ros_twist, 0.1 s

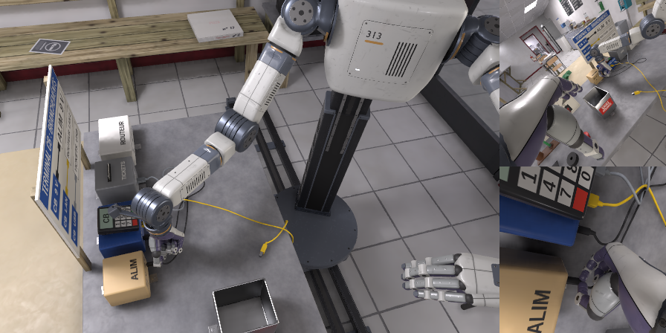R 594 -472 851, 64 10 -76, -77 1 -64, 0, tips 16 35 106, 20 49 107, 7 45 63, -10 43 56, -22 42 51. L 650 95 1180, -11 -33 -94, -2 94 -33, 96, tips 15 12 123, 21 -106 124, 4 -106 125, -13 -107 122, -28 -104 102. Base. Camera 956 -215 1774, -63 -7 -77, -18 98 6

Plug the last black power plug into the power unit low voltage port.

right_twist: {linear: {x: 0.004, y: -0.009, z: -0.002}, angular: {x: 0.00, y: 0.00, z: 0.00}}
right_gripper: {position: 0.000}
right_thumb: {thumb_x: 0.000, thumb_y: 0.000, thumb_z: 0.000}
right_index: {index_x: 0.000, index_y: 0.000, index_z: 0.000}
right_middle: {middle_x: 0.000, middle_y: 0.000, middle_z: 0.000}
right_ring: {ring_x: 0.000, ring_y: 0.000, ring_z: 0.000}
right_little: {little_x: 0.000, little_y: 0.000, little_z: 0.000}
left_twist: {linear: {x: 0.000, y: 0.000, z: 0.000}, angular: {x: 0.00, y: 0.00, z: 0.00}}
left_gripper: {position: 0.096}
left_thumb: {thumb_x: 0.000, thumb_y: 0.000, thumb_z: 0.000}
left_index: {index_x: 0.000, index_y: 0.000, index_z: 0.000}
left_middle: {middle_x: 0.000, middle_y: 0.000, middle_z: 0.000}
left_ring: {ring_x: 0.000, ring_y: 0.000, ring_z: 0.000}
left_little: {little_x: 0.000, little_y: 0.000, little_z: 0.000}
cmd_vel: {linear: {x: 0.000, y: 0.000}, angular: {z: 0.00}}
